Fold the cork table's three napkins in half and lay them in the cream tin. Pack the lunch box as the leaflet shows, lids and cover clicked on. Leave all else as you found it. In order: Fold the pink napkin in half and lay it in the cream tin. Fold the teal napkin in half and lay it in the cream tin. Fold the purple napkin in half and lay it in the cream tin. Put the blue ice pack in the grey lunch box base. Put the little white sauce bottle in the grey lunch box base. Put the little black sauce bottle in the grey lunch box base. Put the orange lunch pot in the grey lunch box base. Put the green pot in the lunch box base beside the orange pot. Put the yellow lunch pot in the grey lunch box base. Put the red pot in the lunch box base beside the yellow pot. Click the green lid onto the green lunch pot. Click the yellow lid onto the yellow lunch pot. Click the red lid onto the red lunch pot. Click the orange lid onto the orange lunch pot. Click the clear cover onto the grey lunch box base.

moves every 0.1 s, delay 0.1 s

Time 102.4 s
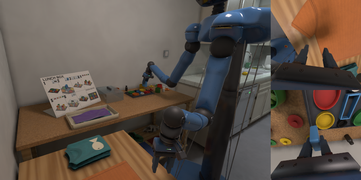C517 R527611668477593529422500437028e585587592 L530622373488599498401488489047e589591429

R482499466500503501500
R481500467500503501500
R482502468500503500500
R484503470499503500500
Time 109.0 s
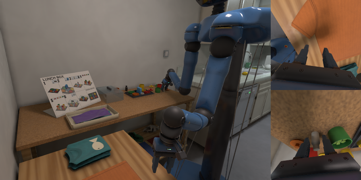C517 R581625665480591537413500451042e608596569 L530622373488599498401488489047e589591429

hold
hold
R500500500500500500496
hold
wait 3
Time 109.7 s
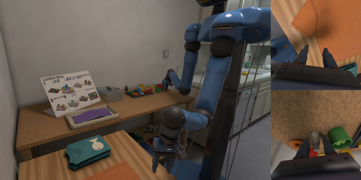C517 R581626665480591537413500451039e608596569 L530622373488599498401488489047e589591429

R501499500500500500496
hold
R500500500500500500496
hold
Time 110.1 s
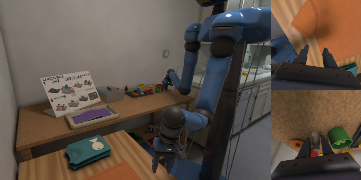C517 R581625665480591537413500451030e608596569 L530622373488599498401488489047e589591429

R500500500500500500496
hold
R500500500500500500496
hold
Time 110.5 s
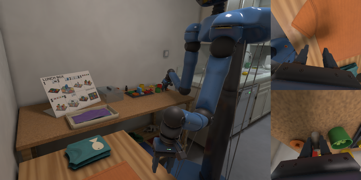C517 R581626665480591537413500451026e608596569 L530622373488599498401488489047e589591429

R500500500500500500496
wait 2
R500489500
R500479500
R499473499
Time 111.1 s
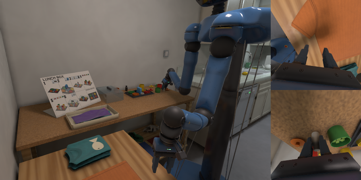C517 R581622665480591537413500451025e608596569 L530622373488599498401488489047e589591429

R496471496
R485475487
R475482479500499500500
R471490478500498500500
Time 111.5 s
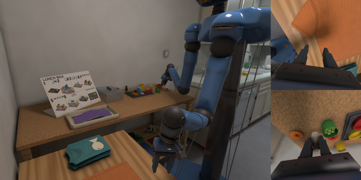C517 R577611661480591537413500451025e607596572 L530622373488599498401488489047e589591429

R470496480499498501500
R470499481499498501500
R469500482500498500500
R467501482500498500500
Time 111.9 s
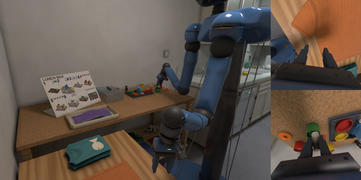C517 R563609652478591536414500449025e606596569 L530622373488599498401488489047e589591429

R467501481
R466500481500498501500
R466500482
R466500482500498500500
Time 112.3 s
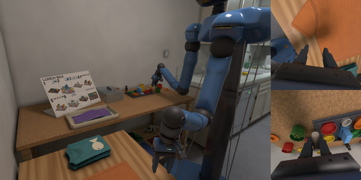C517 R548610643477591536415500447025e605596567 L530622373488599498401488489047e589591429

R467500483
R467501484500498500500
R468502484
R469507485
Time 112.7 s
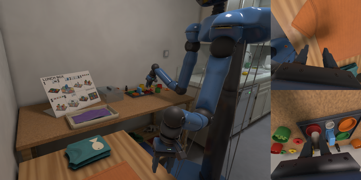C517 R534610635477591535417501445025e600596569 L530622373488599498401488489047e589591429

R471512487
R478513490
R485510493
R493505496
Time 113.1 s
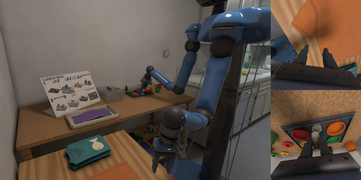C517 R522615630477591535417501444025e596595569 L530622373488599498401488489047e589591429

hold
hold
hold
R500502500
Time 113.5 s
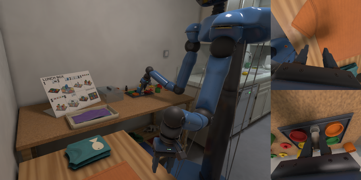C517 R521616629477591535417500444025e596595569 L530622373488599498401488489047e589591429

R499504501
R499506501
R500507500
R501508500500499501500
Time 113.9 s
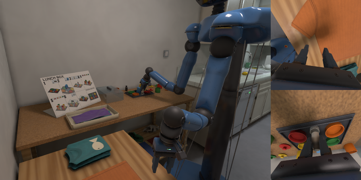C517 R521618630477591535417500444025e596595569 L530622373488599498401488489047e589591429

R500508500
R500509500
R500509500
R500507500
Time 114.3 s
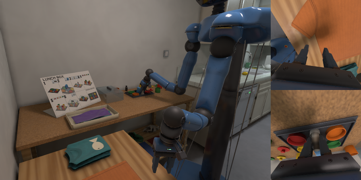C517 R521622630476590535417500444025e598595568 L530622373488599498401488489047e589591429

R500504500
hold
hold
R500500500499500499517
hold
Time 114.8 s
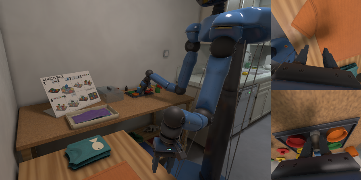C517 R521624630476590535417500444025e599595567 L530622373488599498401488489047e589591429

R500500500500500500500
hold
hold
hold
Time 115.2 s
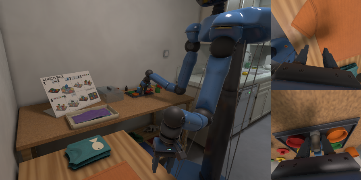C517 R521624630476591535417500444042e598595568 L530622373488599498401488489047e589591429

hold
hold
R504491494
R508480489
R506472491
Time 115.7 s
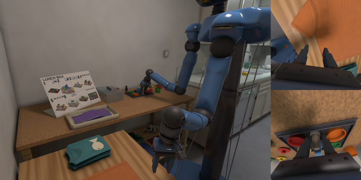C517 R522621628476591535417500444042e599595567 L530622373488599498401488489047e589591429

R500469498499499499500
R488474509498497498500
R477482519497496498500
R472491524497496498500
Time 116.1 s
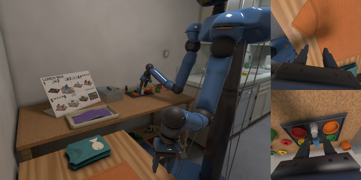C517 R519609629477592532419500441042e594594571 L530622373488599499401488489047e589591429

R471497526498496498500
R471499526498495499500
R471499526498495499500
R469499527498495499500
